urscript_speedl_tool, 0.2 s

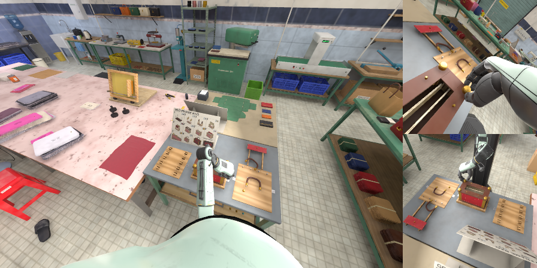R 143 785 409, 1 100 0, 99 -1 -10, 14, tips 15 39 148, 31 74 150, 8 70 149, -14 51 67. Base. Head 23 46. Camera 940, 0 72 70, 100 0 0

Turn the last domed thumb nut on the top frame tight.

speedl(in_tool([0.001, 0.001, -0.004, 0.00, 0.01, -0.02]), a=5)
rq_move(254)
set_thumb([-0.030, -0.035, 0.008])
set_index([0.005, 0.019, 0.006])
set_middle([-0.001, 0.010, 0.006])
set_ring([0.000, 0.000, 0.000])
set_base([0.000, 0.000, 0.00])
set_head([0.00, 0.00])
